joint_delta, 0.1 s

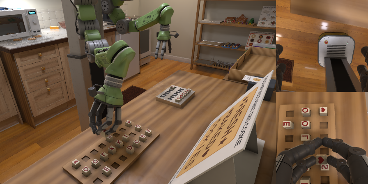R joints 37 -4 55 56 118 114 -70, 420 -582 84, -7 -47 -88, -99 16 0, 0, tips 18 -6 146, 18 7 146, -18 15 146, -18 -18 146. L joints -4 -59 90 85 113 156 -153, 343 181 127, 0 0 -100, 0 -100 0, 126, tips 18 74 147, 18 -74 147, -18 -74 147, -18 74 147. Torso joints 765. Base. Camera 773 -978 486, -42 78 -46, 89 46 -2

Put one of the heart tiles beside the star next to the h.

R433451530526454556524500t500503499i500496498m500496498r500504498 L500500500501500500500500 B500500500
